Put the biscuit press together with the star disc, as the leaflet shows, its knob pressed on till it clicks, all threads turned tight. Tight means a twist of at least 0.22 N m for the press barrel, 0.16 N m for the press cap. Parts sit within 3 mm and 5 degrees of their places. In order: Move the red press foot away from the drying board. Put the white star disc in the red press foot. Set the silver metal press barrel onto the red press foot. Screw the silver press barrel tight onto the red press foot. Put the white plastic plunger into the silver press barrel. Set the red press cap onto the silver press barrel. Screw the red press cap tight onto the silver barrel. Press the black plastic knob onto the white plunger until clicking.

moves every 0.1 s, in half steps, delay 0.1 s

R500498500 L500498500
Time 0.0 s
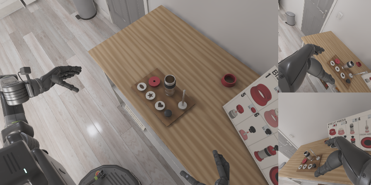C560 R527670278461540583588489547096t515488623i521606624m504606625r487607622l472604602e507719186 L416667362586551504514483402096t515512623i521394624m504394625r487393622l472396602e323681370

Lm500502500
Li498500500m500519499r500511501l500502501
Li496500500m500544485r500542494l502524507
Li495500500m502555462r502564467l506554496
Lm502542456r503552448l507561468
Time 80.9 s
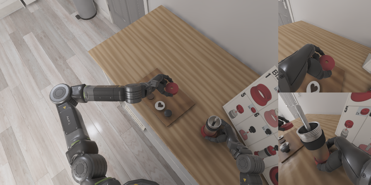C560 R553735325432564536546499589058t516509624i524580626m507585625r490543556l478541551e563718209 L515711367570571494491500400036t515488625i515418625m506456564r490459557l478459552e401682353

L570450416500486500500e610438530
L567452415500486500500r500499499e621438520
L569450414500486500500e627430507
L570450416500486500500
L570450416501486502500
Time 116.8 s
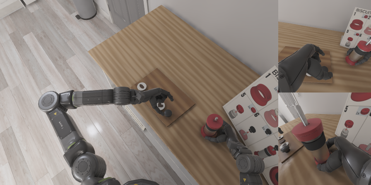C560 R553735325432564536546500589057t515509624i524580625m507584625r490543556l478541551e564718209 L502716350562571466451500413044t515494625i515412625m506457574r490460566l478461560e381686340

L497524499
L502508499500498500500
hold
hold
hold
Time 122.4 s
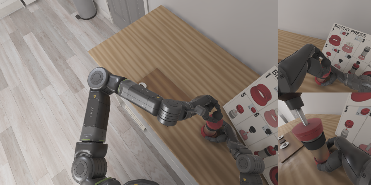C560 R553735325432564536546499589058t516509625i524580625m506585625r490543556l478541551e563718209 L551689325565570471458501409017t514475624i514431625m507455563r490457556l478458551e443668357

L501516497499500498500
L501518497499500498500
L503524496
L503528496500500500500
Lt503461483i507539482
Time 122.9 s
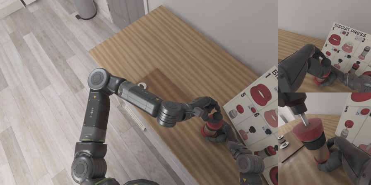C560 R553735325432564536546499589058t515510624i524580625m506585626r490543556l478541551e563718209 L551691325567568470458502409017t516475624i515431625m507455563r490457556l478458551e442670358

hold
L503524496498500505500
hold
hold
L503510496
L501498497499500507500
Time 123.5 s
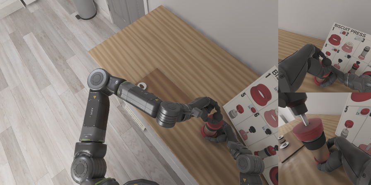C560 R553735325432564536546499589058t515510624i524580625m506585626r490543556l478541551e563718209 L551692325568567470457503410017t518475624i516431625m507455563r490457556l478458551e442671358

L501488497501500506500e507484496
L501480497500500504500e504480495
L499474498
L498474496
L498492496
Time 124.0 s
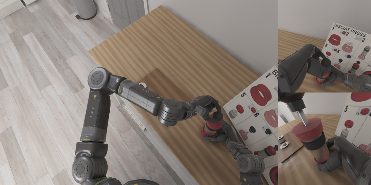C560 R554735325432564536546499589058t515509624i524580625m506584626r490543556l478541551e564718209 L551689325565570470457501410017t516475624i515431625m507455563r490457556l478458551e443668357

L499506498t505461483
L499516498
L498516496
L500510496
hold
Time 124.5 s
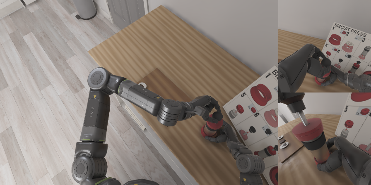C560 R553735325432564536546499589058t515509624i524580625m506585626r490543556l478541551e563718209 L551691325565570470457501410017t516475624i515431625m507455563r490457556l478458551e442669357

hold
hold
Rt500511499i500495499m500494499 L499498498500498500500t502479494i503521494
Rt499500500i500499500m500499500 Lt499500500i500501500
Rt500499500i500501500m500501500 L498498496500498500500t500501500i500499500
Rt500499500i500502500m500502500 L500498496500496500500t500501500i500498500
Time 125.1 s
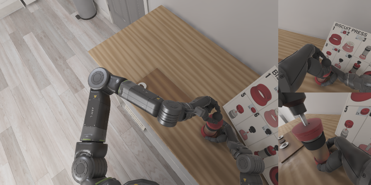C560 R554735325432564536546499589060t515508624i524581625m506585625r490543556l478541551e563718209 L551691325566570471458502409020t516477624i515430625m507455563r490457556l478458551e443669357

Rt500498500i500502500m500502500 Lt500501500i500498500
Rt500498500i500503500m500503500 Lt500502500i500498500
Rt499492500i500510500m500508500r500498504l500499502 L499498498501498502500t500509500i500492500m500501504r500501502l500501503
R501494497t499486500i500515500m500512500r500499504l501498505 L496496497t499513500i500487500m500500506r500502506
R511484491t499484499i499516500m500516500r500498507l500499504 L491484500500502500500t499516500i500483500m500500506r500501505l501502506
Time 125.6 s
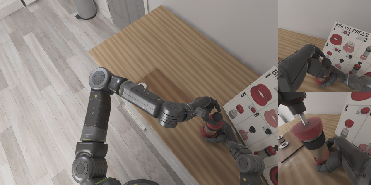C560 R553735325432564535546500589073t515502625i524588626m506592626r490542558l478541552e563718209 L551691325566570473460501408028t516483624i515423625m507455565r490458557l478459552e444669357

R522472486t500490499i499509500m500510500 L484468504500506500500t499516500i500482500m500500506r500501503l500501503
R531462481i499505500r500500503l500500502 L477456508500506500500t500516500i500484500m500501505r500500502
R534454479i500503499r500500502 L474450510i500491500r500500502l500500502
R539446476r500500502 L472444511t500505500i500498500m500501502r500500502e469478497
R541442475r500500502l500500502 L467436511r500500502e467480498
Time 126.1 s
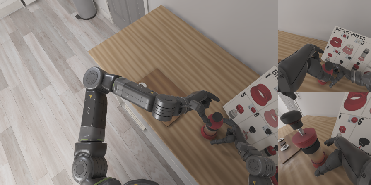C560 R560727321432564535546500589096t515489624i523603625m506604626r490541564l478540557e566714207 L546682327565570470457501410063t515506625i515400625m507456573r490459563l478460557e438667357

R545434473r500500502 L464428513r500500502l501500502e470482496
R545432473 L462424514e470482496
R538438477l501500501 L466434512r500501501
R529452482 L473446508r500501501
R517474489 L484470504
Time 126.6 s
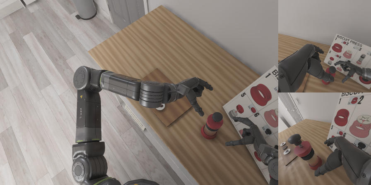C560 R571712316432564535546500589096t515489623i524604625m506604626r490541566l478540559e569706205 L538665331565570470457501410062t515506625i515401626m507457574r490459565l479461559e431662356

Rl500499501
L501498497
R499498498
hold
hold
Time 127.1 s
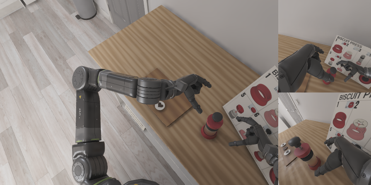C560 R572710315432564535546500589096t515489623i524604625m506604626r490541566l478539560e569704205 L537663332565570470457501410062t515506625i515401626m507457574r490460566l479460559e430661356

hold
hold
hold
hold
hold
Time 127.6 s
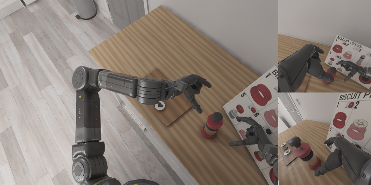C560 R572710315432564535546500589096t515489623i524604625m506604626r490541566l478539560e569704205 L536663332565570470457501410062t515506625i515401626m507457574r490460566l479460559e430661356

done
